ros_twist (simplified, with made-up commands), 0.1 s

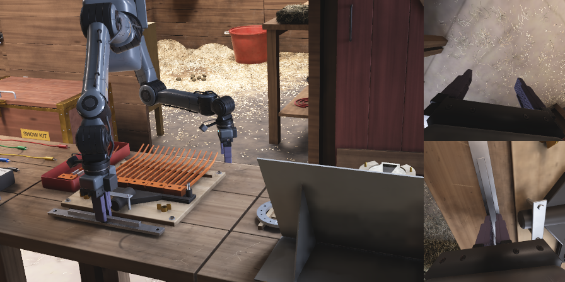R -28 -836 880, 0 0 -100, 51 86 0, 11. L 385 -71 699, 0 0 -100, 0 100 0, 94. Base. Camera 143 -2182 1561, 8 93 -35, 99 -11 -6

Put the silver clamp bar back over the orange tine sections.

right_twist: {linear: {x: 0.005, y: 0.005, z: 0.150}, angular: {x: 0.00, y: 0.00, z: 0.00}}
right_gripper: {position: 0.000}
left_twist: {linear: {x: 0.000, y: 0.000, z: 0.000}, angular: {x: 0.00, y: 0.00, z: 0.00}}
left_gripper: {position: 0.094}
cmd_vel: {linear: {x: 0.000, y: 0.000}, angular: {z: 0.00}}
